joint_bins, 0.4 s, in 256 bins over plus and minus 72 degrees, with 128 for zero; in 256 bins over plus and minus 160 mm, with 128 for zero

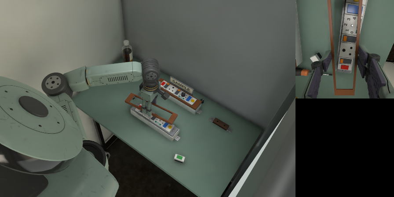R joints -72 96 82 117 81 95 35, 647 100 104, 0 1 -100, -98 -17 0, 55. Torso joints 605. Base. Camera 94 -374 1130, 45 40 -80, 65 -76 -1

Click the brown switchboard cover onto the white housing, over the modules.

131 126 131 133 131 126 132 92 128 128 128 128
